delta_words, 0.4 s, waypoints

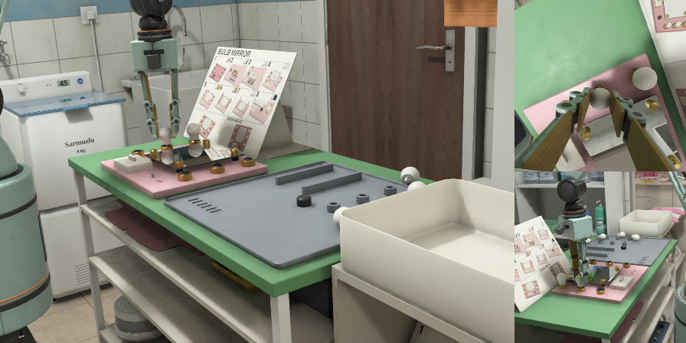R -274 348 1700, 0 100 -1, 100 0 -1, 37. Base. Camera 430, -2 27 96, 100 7 0

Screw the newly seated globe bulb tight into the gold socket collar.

R left 1 down 1 away 1 cw 37 close 7 B500500500
